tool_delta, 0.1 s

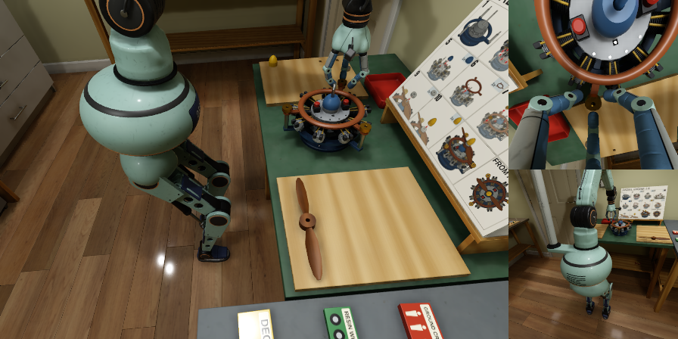R 226 436 715, -1 100 0, -71 0 71, 36, tips 0 -26 146, 22 13 147, -22 13 146. Base. Camera 1342, -3 74 67, 100 4 0

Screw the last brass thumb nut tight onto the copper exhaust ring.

R500500502500500454472t500511500i490494500m510494500 B500500500
